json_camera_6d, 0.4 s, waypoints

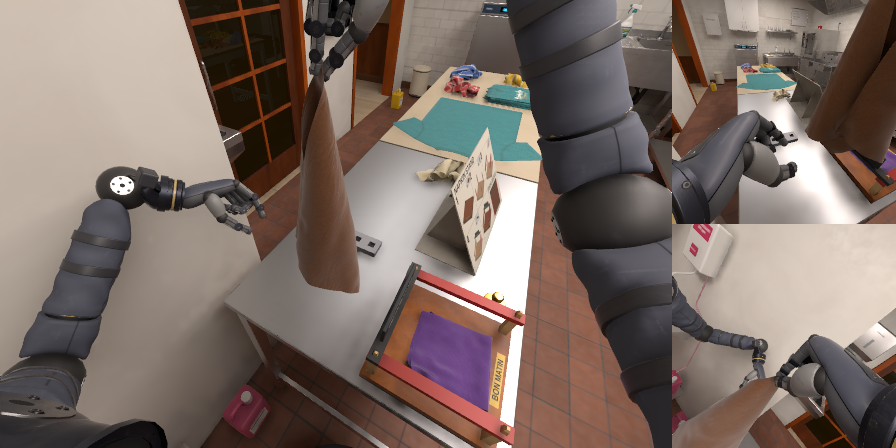R -17 -185 316, -41 62 66, -91 -34 -25, 0, tips 14 41 125, 17 51 126, 6 45 62, -10 43 56, -22 42 51. L -172 -7 567, 65 68 35, -52 73 -45, 16, tips 15 -25 124, 15 -68 125, 6 -43 74, -10 -40 67, -21 -39 59. Base. Head 14 45. Camera 694, 0 -71 -71
{"right": {"position": [-0.017, -0.185, 0.316], "rotation": [-0.070, 0.704, -0.707, -0.908, -0.338, -0.247], "gripper": 0.000, "thumb": [0.014, 0.041, 0.125], "index": [0.017, 0.051, 0.126], "middle": [0.006, 0.045, 0.062], "ring": [-0.010, 0.043, 0.056], "little": [-0.022, 0.042, 0.051]}, "left": {"position": [-0.172, -0.007, 0.567], "rotation": [0.561, -0.110, -0.821, -0.516, 0.729, -0.450], "gripper": 0.016, "thumb": [0.015, -0.025, 0.124], "index": [0.015, -0.068, 0.125], "middle": [0.006, -0.043, 0.074], "ring": [-0.010, -0.040, 0.067], "little": [-0.021, -0.039, 0.059]}, "base": [0.000, 0.000, 0.000], "head": [0.244, 0.784]}

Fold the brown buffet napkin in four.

{"right": {"position": [-0.013, -0.183, 0.310], "rotation": [0.116, 0.701, -0.703, -0.904, -0.220, -0.368], "gripper": 0.000, "thumb": [0.016, 0.055, 0.120], "index": [0.019, 0.038, 0.121], "middle": [0.006, 0.045, 0.063], "ring": [-0.011, 0.044, 0.055], "little": [-0.021, 0.041, 0.051]}, "left": {"position": [-0.151, -0.009, 0.567], "rotation": [0.459, -0.366, -0.810, -0.418, 0.715, -0.560], "gripper": 0.016, "thumb": [0.015, -0.025, 0.124], "index": [0.015, -0.069, 0.125], "middle": [0.007, -0.043, 0.075], "ring": [-0.010, -0.040, 0.067], "little": [-0.021, -0.039, 0.059]}, "base": [0.000, 0.000, 0.000], "head": [0.243, 0.784]}
